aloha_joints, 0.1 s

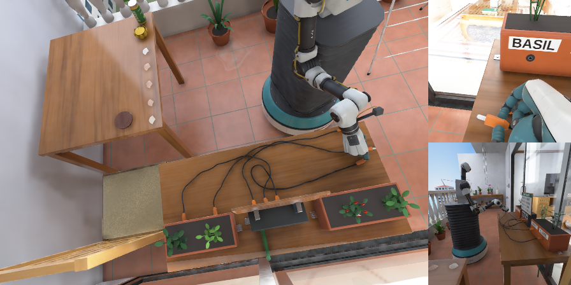R joints 20 4 105 11 -70 41, 578 -200 27, 23 51 -83, 89 -46 -4, 1, tips 18 35 106, 18 59 108, 6 44 63, -10 41 57, -22 41 51. Torso joints 235. Base. Camera 632 -730 1020, -36 0 -93, 44 88 -17
[0.347, 0.062, 1.825, 0.192, -1.225, 0.718, 0.01, 0.018, 0.035, 0.106, 0.018, 0.059, 0.108, 0.006, 0.044, 0.063, -0.010, 0.041, 0.057, -0.022, 0.041, 0.051, 0.235, 0.000, 0.000, 0.000]

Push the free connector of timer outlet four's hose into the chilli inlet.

[0.355, 0.034, 1.821, 0.063, -1.237, 0.871, 0.00, 0.022, 0.060, 0.088, 0.025, 0.032, 0.087, 0.006, 0.045, 0.063, -0.010, 0.042, 0.056, -0.021, 0.041, 0.051, 0.235, 0.000, 0.000, 0.000]
